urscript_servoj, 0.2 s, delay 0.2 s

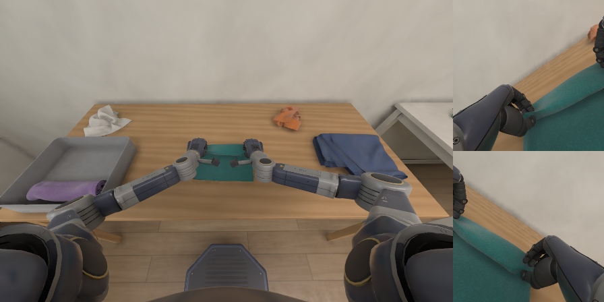R joints 42 60 -112 96 -10 -55 96, 568 -96 841, 42 10 -90, 91 1 42, 12, tips 15 32 125, 21 60 125, 4 60 125, -13 61 122, -28 62 109. L joints 48 50 -103 95 -11 -51 81, 573 107 841, 42 -10 -90, -91 1 -42, 5, tips 16 -38 123, 21 -58 125, 4 -59 125, -13 -55 122, -28 -58 109. Torso joints 573. Base. Head 0 52. Camera 109 0 1427, 62 0 -79, 0 -100 0
servoj([0.7409, 1.0482, -1.9480, 1.6678, -0.1788, -0.9591, 1.6764]) # right
rq_move(222) # right
set_thumb([0.015, 0.032, 0.125]) # right
set_index([0.021, 0.060, 0.125]) # right
set_middle([0.004, 0.060, 0.125]) # right
set_ring([-0.013, 0.061, 0.122]) # right
set_little([-0.028, 0.062, 0.109]) # right
servoj([0.8418, 0.8649, -1.8046, 1.6590, -0.1979, -0.8860, 1.4118]) # left
rq_move(242) # left
set_thumb([0.016, -0.038, 0.123]) # left
set_index([0.021, -0.058, 0.125]) # left
set_middle([0.004, -0.059, 0.125]) # left
set_ring([-0.013, -0.055, 0.122]) # left
set_little([-0.028, -0.058, 0.109]) # left
set_torso([0.573])
set_base([0.000, 0.000, 0.0000])
set_head([-0.0016, 0.9021])

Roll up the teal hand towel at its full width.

servoj([0.6974, 1.1435, -1.9051, 1.6590, 0.1144, -0.9453, 1.5529]) # right
rq_move(216) # right
set_index([0.021, 0.061, 0.125]) # right
set_middle([0.004, 0.061, 0.125]) # right
set_ring([-0.013, 0.062, 0.122]) # right
set_little([-0.028, 0.065, 0.109]) # right
servoj([0.7815, 0.9794, -1.7687, 1.6487, 0.0919, -0.9246, 1.3123]) # left
rq_move(211) # left
set_thumb([0.015, -0.031, 0.124]) # left
set_index([0.021, -0.062, 0.125]) # left
set_middle([0.004, -0.062, 0.125]) # left
set_ring([-0.013, -0.062, 0.122]) # left
set_little([-0.028, -0.064, 0.109]) # left
set_head([0.0005, 0.9022])
